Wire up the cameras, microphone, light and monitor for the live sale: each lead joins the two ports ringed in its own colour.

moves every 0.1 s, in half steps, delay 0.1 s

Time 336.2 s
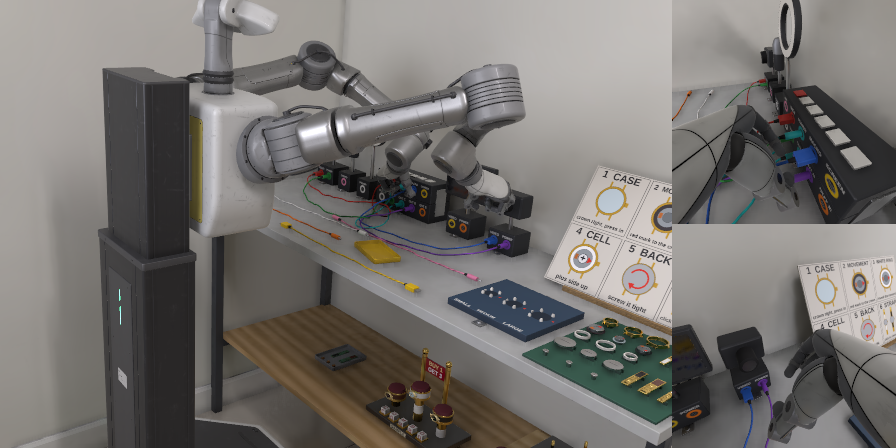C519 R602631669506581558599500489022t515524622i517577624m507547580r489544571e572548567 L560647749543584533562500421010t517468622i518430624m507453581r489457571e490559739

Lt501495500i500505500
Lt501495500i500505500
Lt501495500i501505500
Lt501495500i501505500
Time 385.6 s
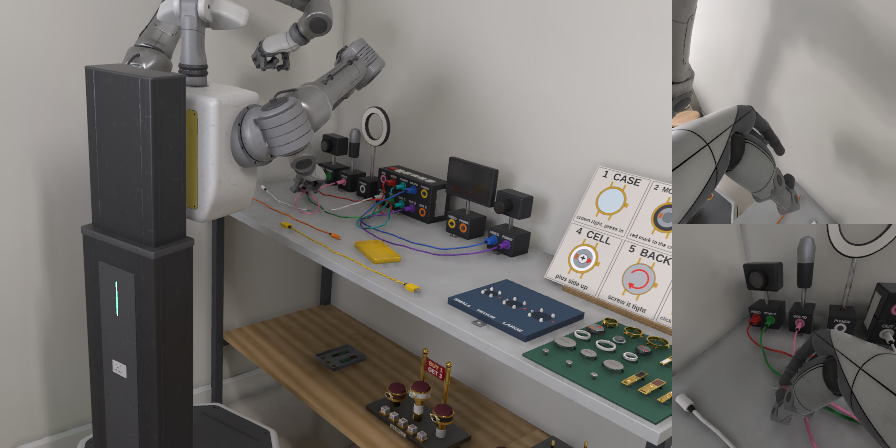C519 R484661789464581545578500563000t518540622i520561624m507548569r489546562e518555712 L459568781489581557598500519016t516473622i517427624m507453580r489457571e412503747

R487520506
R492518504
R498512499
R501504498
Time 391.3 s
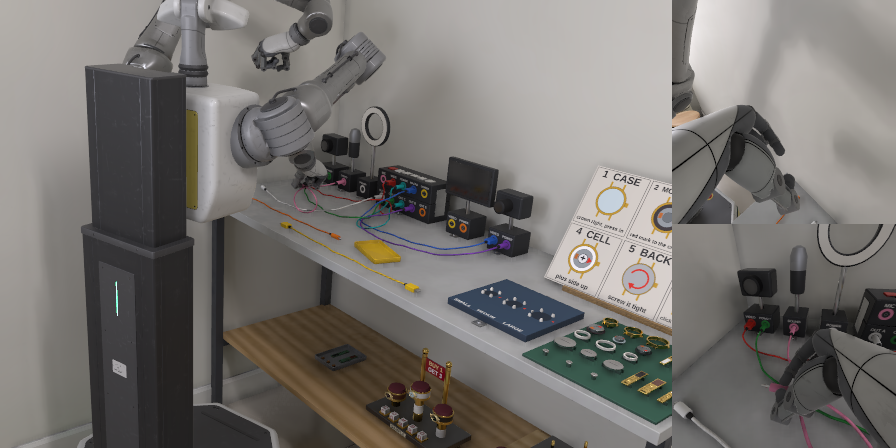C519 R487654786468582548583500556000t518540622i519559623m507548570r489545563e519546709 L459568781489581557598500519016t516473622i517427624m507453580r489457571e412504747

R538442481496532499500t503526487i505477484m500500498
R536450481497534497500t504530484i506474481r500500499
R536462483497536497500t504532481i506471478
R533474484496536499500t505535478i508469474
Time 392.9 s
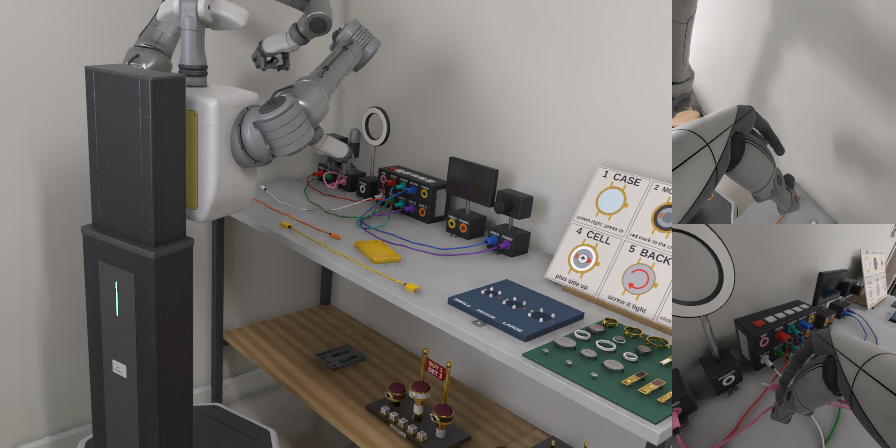C519 R517641774521587544590500457000t518540622i520559623m507549567r489547560e516543709 L459568781489581557598500519016t516473622i517427624m507453580r489457571e412504747

R530498485497536501500t502517492
R530498487497534501500t502517492
R529498489497532501500t502517492
R531498489497530501500t502517492
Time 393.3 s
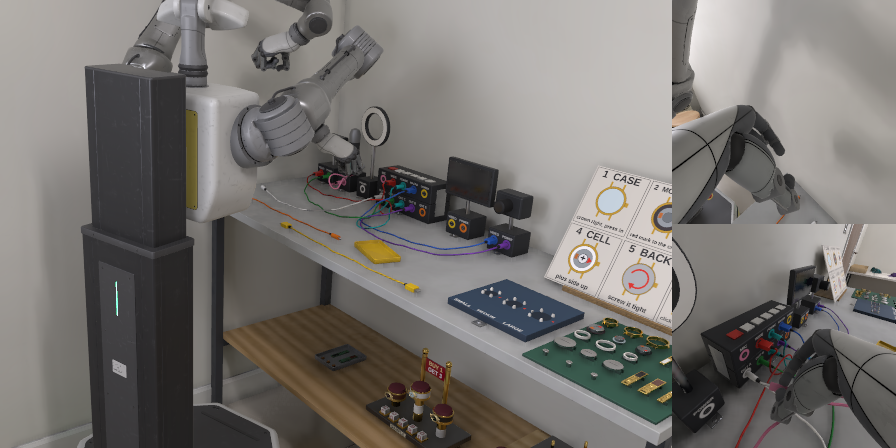C519 R524641771530588536576500435000t518540622i520559623m507549567r489547560e518547710 L459568781489581557598500519016t516473622i517427624m507453580r489457571e412504747

R532502492497528501500t502517492
R535504497497526501500t502517492
R539512509500518500500t502521490i503481488
R542518520500508500500t503524488i504478486
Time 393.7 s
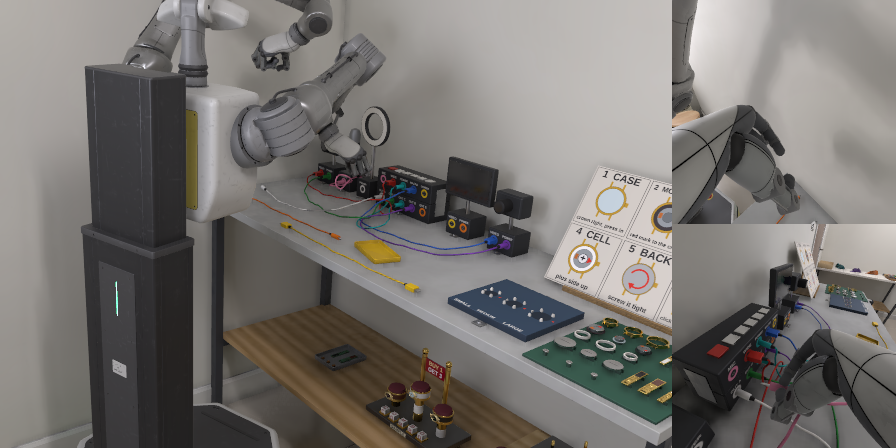C519 R532642770536589527562500421000t518540622i520559623m507549567r489547560e520553711 L459568781489581557598500519016t516473622i517427624m507453580r489457571e412503747

R538518524t504527485i505475482
R533516522t504531482i505472479
R519508513t505534479i507470476
Rt504531483i506472480
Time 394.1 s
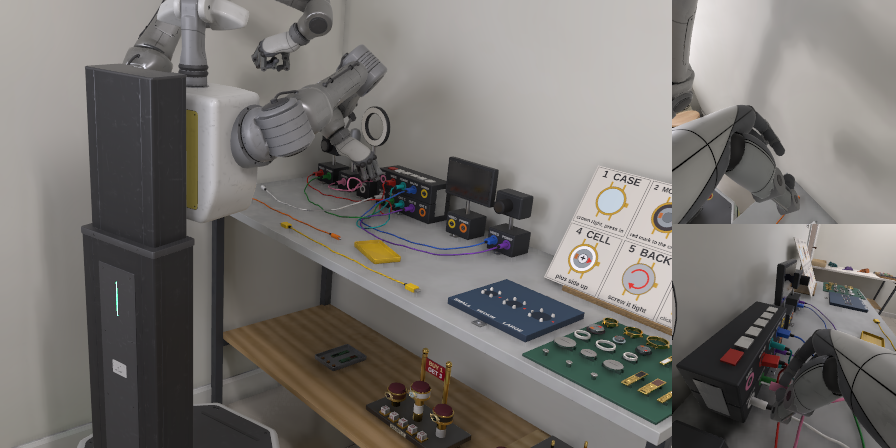C519 R540646775536590526560499420000t518541622i520559623m507549567r489547560e521559712 L459568781489581557598500519016t516473622i517427624m507453580r489457571e412503747

Rt504526486i505476484r500500499
Rt503521490i504481488m500500499
R501498498t502517492i503485491
R501498503503500499500t502517492
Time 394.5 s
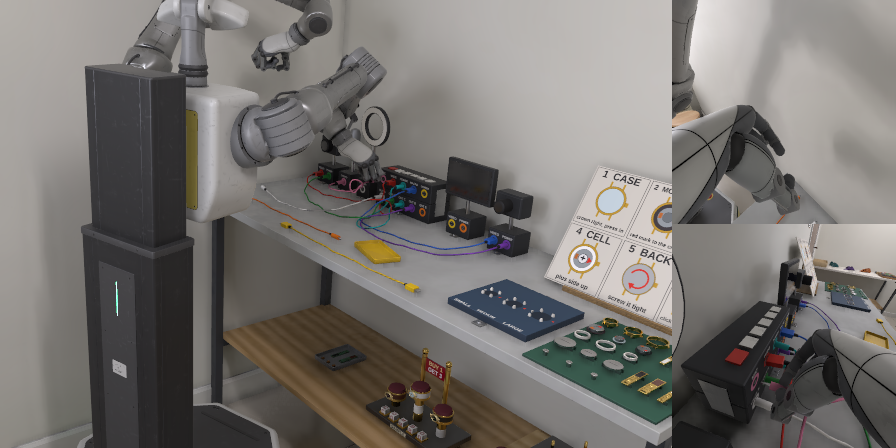C519 R540646775536589527560500420000t518541623i519559623m507549567r489547559e521558712 L459568781489581557598500519016t516473622i517427624m507453580r489457571e412503747

R502496507t502517492m500500501r500500501
R506496508503502499500
R509496505
R506500500
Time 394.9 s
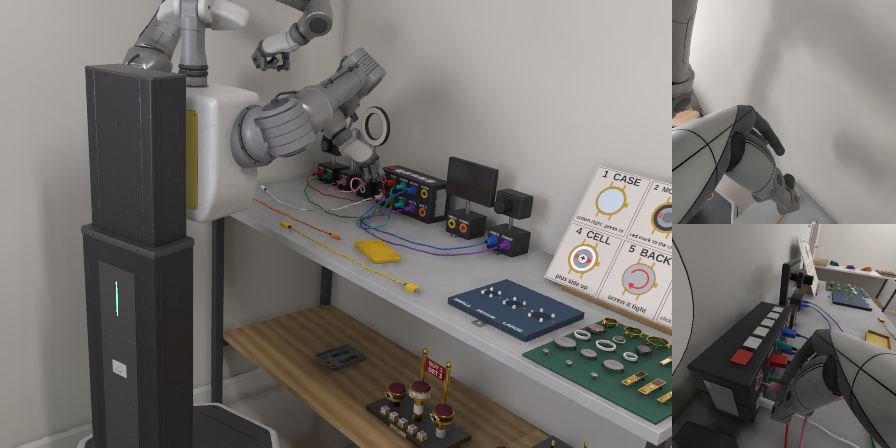C519 R541646777537589528559500420000t518540623i519559623m507549567r489547560e520559712 L459568781489581557598500519016t516473622i517427624m507453580r489457571e412503747

R506502496t503519491i504483490
R506504494t503523489i504480487
R506506496t503526486i505477484
R504502499t503521489i504481488
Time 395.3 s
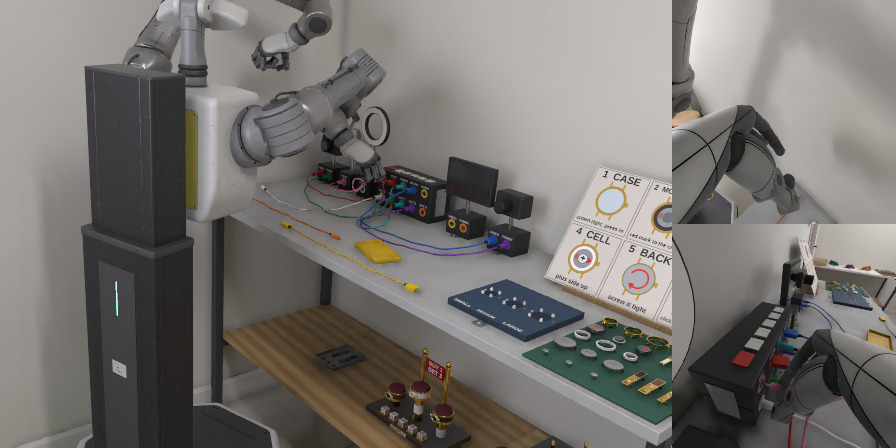C519 R542646777537589528560500420000t518540623i519559623m507549567r489547560e521560712 L459568781489581557598500519016t516473622i517427624m507453580r489457571e412504747

R505496504t503521490
R507494504t503524488i504478486
R507494504t504528485i505475483
R505496504t504531482i506473480
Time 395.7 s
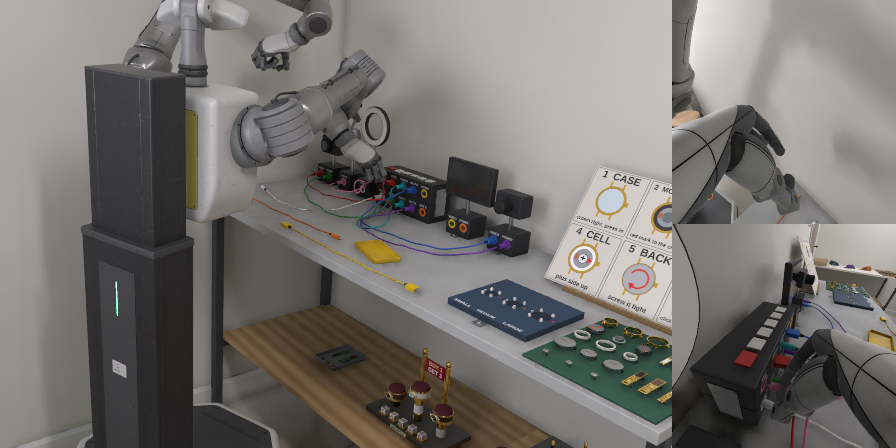C519 R543646778537589528560500420000t518540623i520559623m507549567r489547560e521561713 L459568781489581557598500519016t516473622i517427624m507453580r489457571e412504747

Rt505534479i507470476
Rt505535478i507469475
Rt506535478i508469475
Rt506535478
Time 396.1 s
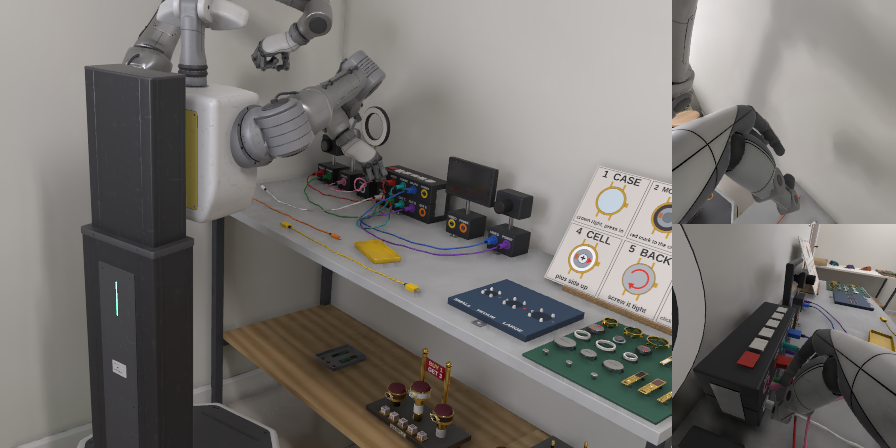C519 R543646778537589527560500420000t518541622i519559623m507549567r489547560e520561713 L459568781489581557598500519016t516473622i517427624m507453580r489457571e412504747

R508496503t506535478
R513496506t505535478
R516498508t505535478
R516498510t505535478
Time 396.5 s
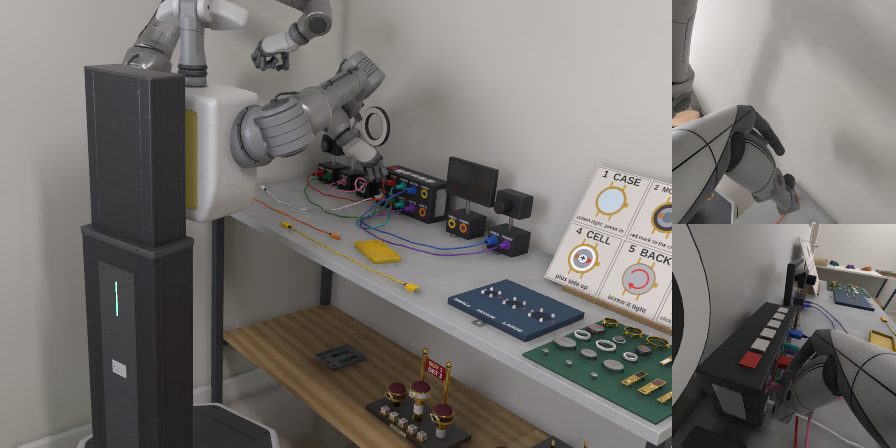C519 R544646779537589527560500420000t518541622i519559623m507549567r489547560e520562713 L459568781489581557598500519016t516473622i517427624m507453580r489457571e412504747

R511498506t505535478
Rt505535478
Rt505535478i508468474
Rt505535478
Rt505535478
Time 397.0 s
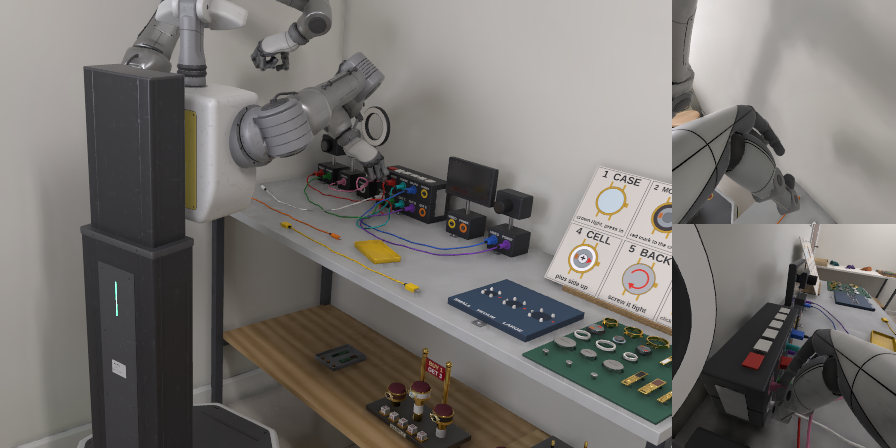C519 R544646779537589527560500420000t518541622i519560623m507549567r489547560e520562713 L459568781489581557598500519016t516473622i517427624m507453580r489457571e412504747

R504498499t505535478
R499498496t505535478
R499496496t505535478
R499496496t505535478
Rt505535478
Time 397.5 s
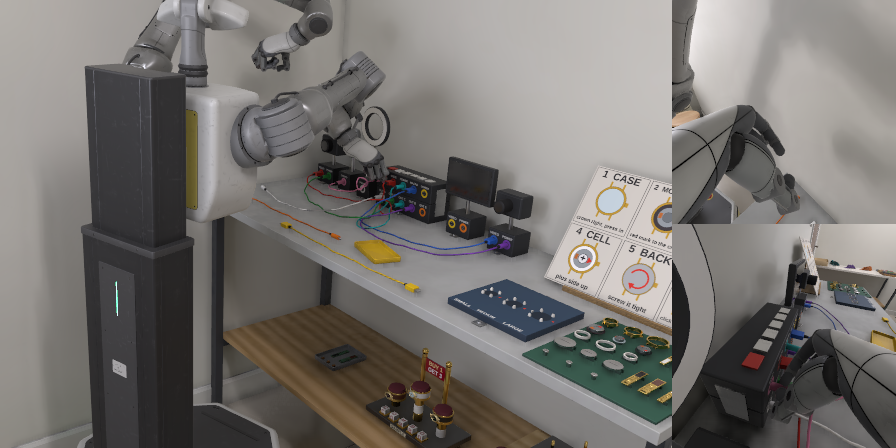C519 R544646779537589528560500420000t518541622i519560623m507549567r489547560e521561713 L459568781489581557598500519016t516473622i517427624m507453580r489457571e412504747

Rt505535478
Rt503527485i506474482 Lt500498500i500503500
R499498497t501510496i502490495 Lt500497499i500504498
Rt500499500i500501500 Lt501486496i502514494m500500498r500500498
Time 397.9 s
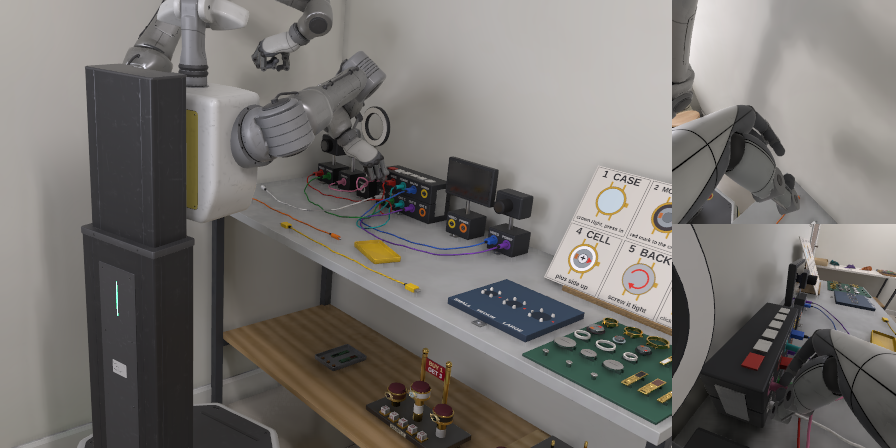C519 R544646779537589528560500420000t518541623i519559623m507549567r489547560e521561713 L459568781489581557598500519014t516471622i518429624m507453580r489457571e412503747

Lt500498500i500501500m499500500r501500500
R499496497t500499500i500501500 Lt500492498i501507498m500500499r500500499
R491480490t500499500i500501500 Lt499505502i499494503m500500501r500500501
R479460480t500497500i500503500 L500500500
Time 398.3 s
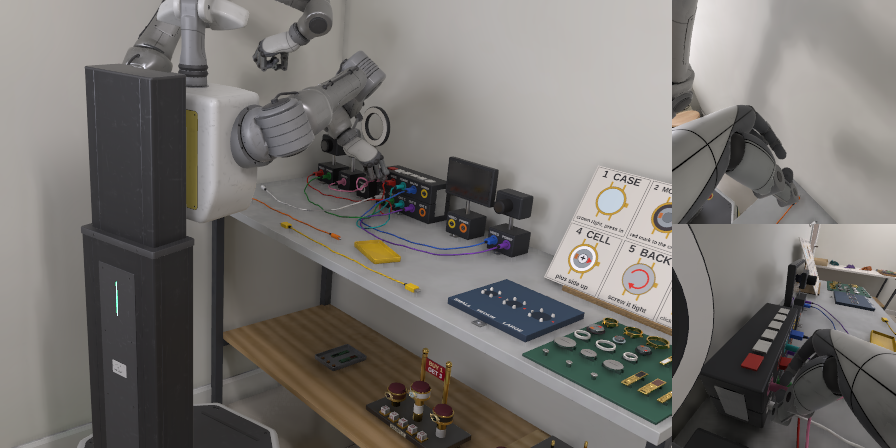C519 R543645779537589528560500420000t518539623i519561624m507549567r489547560e521560712 L459568781489581557598500519003t517464621i519435622m507453579r489457570e412504747

R473446468t499494500i499506500m500499504r500498503 L499498497
R471442454501498498500t499492500i499509500m500499506r500499505
R476444433503492497500t499491500i499510500m500499506r500499506e517424463
R487448413503488497500m500500506r500499506e526416448
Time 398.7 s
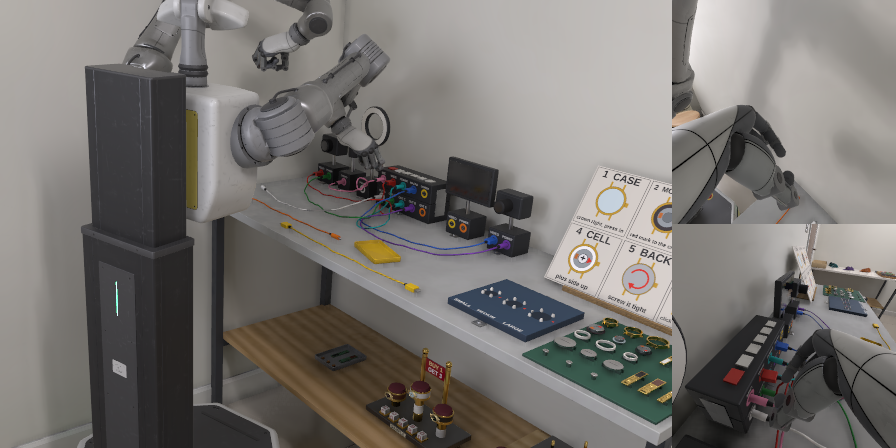C519 R538633770538588530562501421012t516531623i518571624m507548573r489546565e523545706 L459568781489581557598500519011t517469622i518430624m507453580r489457571e412503747

R508446408501486496500i499503500m500500506r500499505
R530444411501486496500m499499505r501498504 L501504498
R547440417504484495500 L501526503500498500500
R557438420504484495500m500499502r500499502 L501556509500494500500
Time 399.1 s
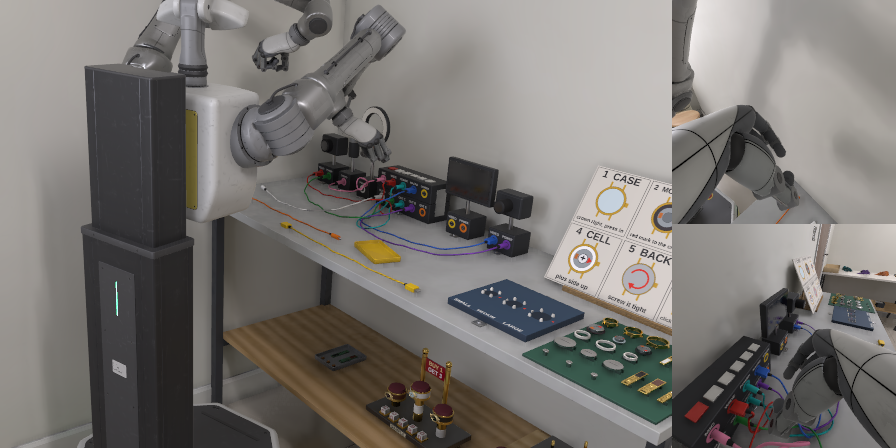C519 R543622752537585537570501429017t516527623i517574624m506547579r489544570e531529690 L459570782488581557598500520011t517469622i518430624m507453580r489457571e413505748

R560438423504484495500 L500580513500492500500
R562440428504484495500 L499594516500492500500
R570444443504486495500e537464405 L501600517501490498500e535550535
R576450463504488495500e542488413 L501600517501490498500e537552534
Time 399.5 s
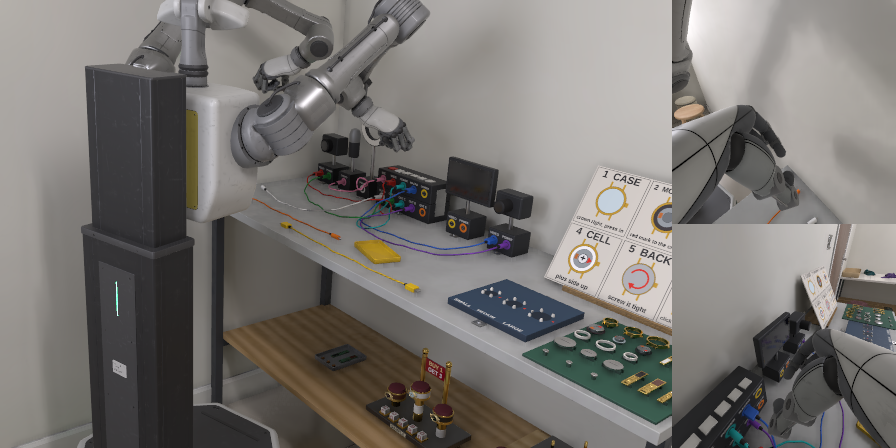C519 R556609738534583545579501438017t516527623i517574624m507547580r489543572e541518668 L459590785484581556597500526011t516469622i518430624m507453580r489457571e419513755

R570462481503490497500e547512431 L498600518498490499500e537558534
R555474493501494496500e536516457 L500600519498492499500
R530486500 L500600519501492498500
L496600518501490498500
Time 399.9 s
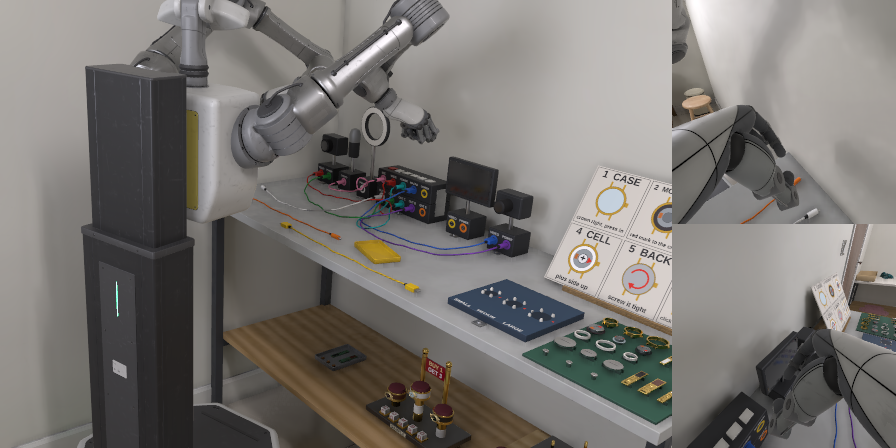C519 R568604735533581548582500443017t516527623i517574624m507547580r489543572e548519657 L460611789480581555594500533011t516469622i518430624m507453580r489457571e426525761

L494600517499490497500
L496598518499492497500
L499598516500492500500
R498498499 L501598517500492500500e520594534
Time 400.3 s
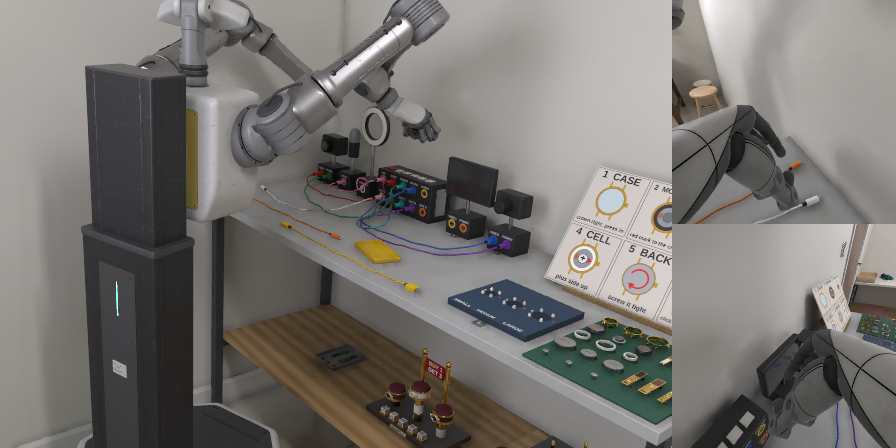C519 R568604735534581548582500442017t516527623i517574624m507547580r489543572e548519657 L459633793476581553592500540011t516469622i518430624m507453580r489457571e432541768

L501600517501492498500e514596532
L498596518501490498500
L497580514501492498500
L499558510501496498500
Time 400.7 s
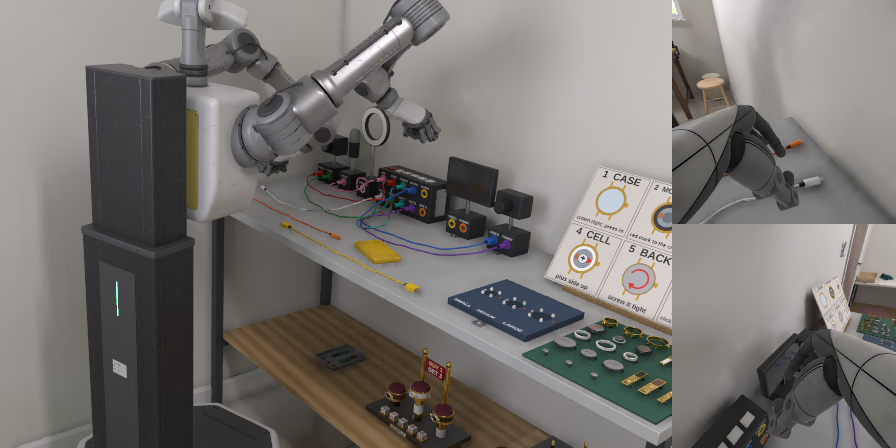C519 R568604736534581548582500442017t516527623i517574624m507547580r489543572e548519657 L460653797473581552589500546011t516469622i518430624m507453580r489457571e436559773

L499530504
hold
hold
L496498499
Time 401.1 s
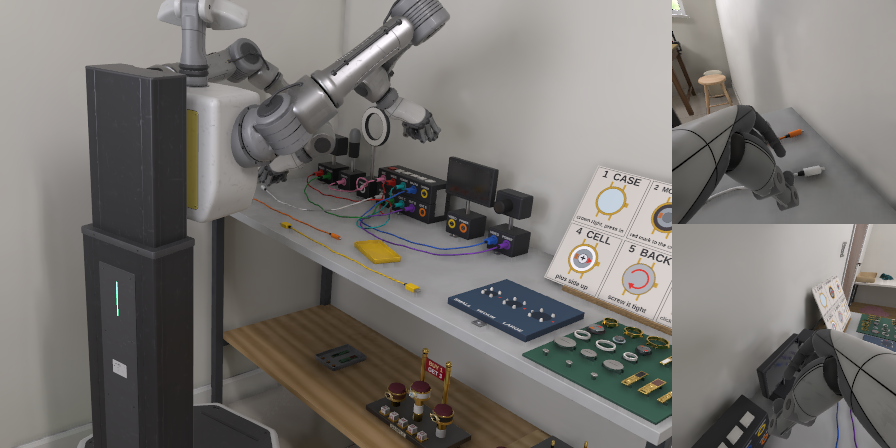C519 R568604735534581548582500442017t516527623i517574624m507547580r489543572e548519657 L460657797473581552589500546011t516469622i518430624m507453580r489457571e436562773

hold
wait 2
R496498501 L497498501
hold
hold
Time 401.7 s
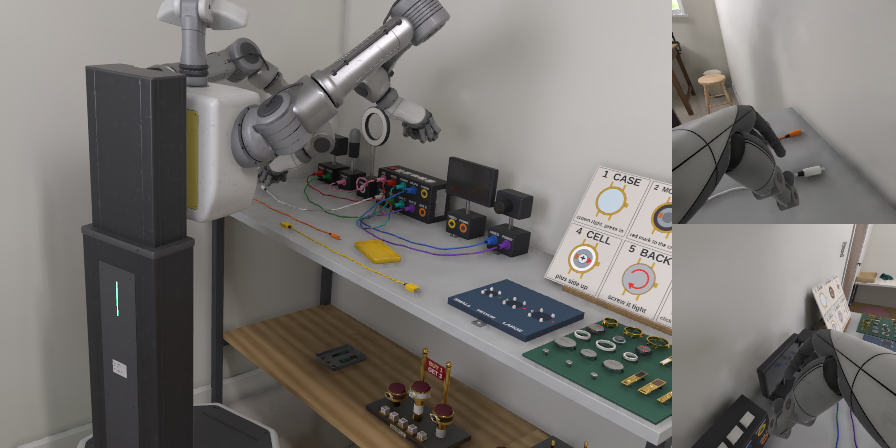C519 R568604736534581548582500442017t516527623i517574624m507547580r489543572e547519657 L460657798473581552589500546011t516469622i518430624m507453580r489457571e436562773

hold
L488508517498502499500i500501500e490520511
L480520535498504499500e480536521
L476528540500506500500e483536518
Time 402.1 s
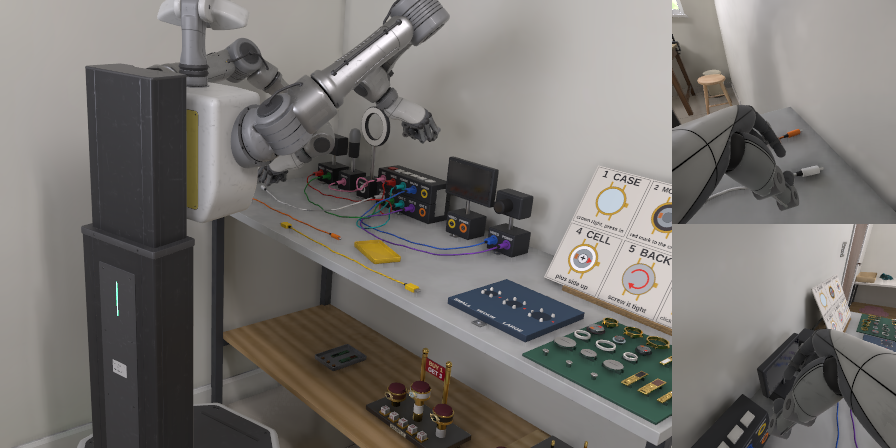C519 R568604736534581548582500442017t516527623i517574624m507547580r489543572e547519657 L458658800474582551589500546011t516469622i518430624m507453580r489457571e434565775

L479530537502506501500e488530511
L487532521t500499500
L494530506500502500500
L498518499
